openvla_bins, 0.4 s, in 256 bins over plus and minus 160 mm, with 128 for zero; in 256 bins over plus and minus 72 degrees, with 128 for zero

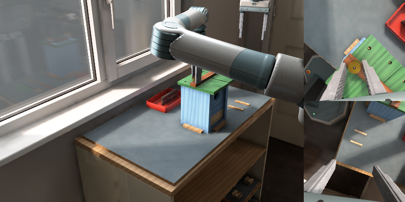R 472 -307 1552, 4 89 46, -88 -18 43, 90. L 188 -98 1390, 4 89 45, -18 -44 88, 38. Base. Camera 816, -4 -89 -45

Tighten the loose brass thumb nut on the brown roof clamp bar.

128 128 128 128 128 128 180 128 128 128 124 51 89 76 128 128 128
